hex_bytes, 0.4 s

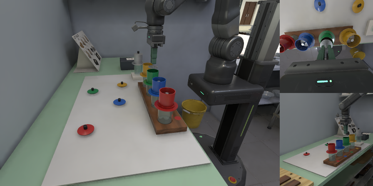R 65 197 710, 0 100 -1, -16 1 99, 10. Base. Camera 409, 0 46 89, 100 -1 0

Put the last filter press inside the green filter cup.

7F481682C800800800FE7800800800
